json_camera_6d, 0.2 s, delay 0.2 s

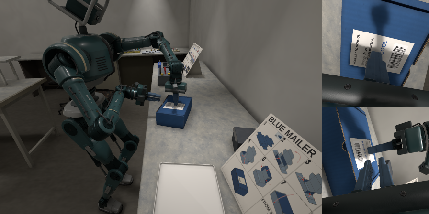R -15 -51 972, 98 16 10, 19 -82 -54, 14. L 86 -23 984, 5 88 47, -94 -12 31, 0. Base. Camera 551, -4 -88 -47
{"right": {"position": [-0.015, -0.051, 0.972], "rotation": [0.001, -0.554, 0.833, 0.190, -0.817, -0.544], "gripper": 0.014}, "left": {"position": [0.086, -0.023, 0.984], "rotation": [-0.331, 0.462, -0.823, -0.943, -0.118, 0.313], "gripper": 0.000}, "base": [0.000, 0.000, 0.000]}

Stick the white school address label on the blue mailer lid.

{"right": {"position": [-0.015, -0.051, 0.972], "rotation": [0.003, -0.553, 0.833, 0.188, -0.818, -0.544], "gripper": 0.014}, "left": {"position": [0.078, -0.009, 0.996], "rotation": [-0.330, 0.463, -0.823, -0.943, -0.120, 0.311], "gripper": 0.000}, "base": [0.000, 0.000, 0.000]}
